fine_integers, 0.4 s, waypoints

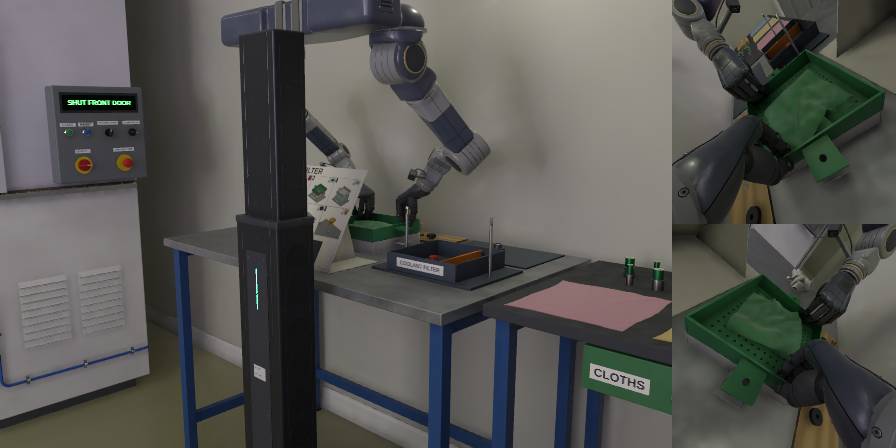R 470 89 931, -1 0 -100, -2 100 0, 0, tips 15 40 124, 22 53 125, 2 53 125, -13 53 122, -28 52 110. L 468 302 931, 0 0 -100, 0 100 0, 0, tips 16 -39 124, 21 -51 125, 5 -52 125, -13 -52 121, -28 -51 109. Base. Camera -994 -1153 1270, 67 72 -17, 73 -68 -1
46959,8875,93081,377,-31357,37,0,1520,4022,12432,2178,5267,12458,234,5288,12516,-1282,5296,12169,-2831,5212,10981,46782,30226,93062,7,-31393,-13,0,1557,-3912,12390,2142,-5149,12546,543,-5206,12451,-1266,-5183,12121,-2806,-5090,10942,0,0,0

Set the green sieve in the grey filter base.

46965,8859,94727,197,-31357,-6,0,2114,8312,9749,1894,3209,11316,519,4105,11883,-1175,4700,11895,-2704,4795,10826,46793,30196,94736,162,-31386,14,28,2190,-8088,9820,1885,-2839,11340,514,-4177,11872,-1180,-4686,11908,-2671,-4725,10795,3,-10,-1
